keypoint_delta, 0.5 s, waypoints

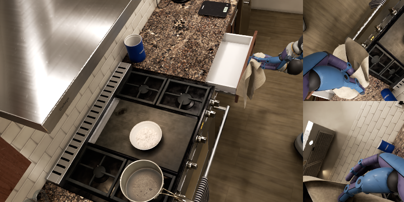R 338 1086 979, -72 -39 -57, -62 0 79, 30, tips 15 19 144, 23 64 142, 6 64 142, -10 65 137. L 308 977 915, -85 19 48, -17 -98 10, 0, tips 15 -37 144, 23 -45 142, 5 -44 143, -10 -42 138. Camera 2310, -14 79 60, 99 17 0

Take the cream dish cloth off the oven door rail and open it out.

R500500500489500515511500487t500509500i500491500m500490500r500490500 L500500500t503473495i496515493m500510495r500500500
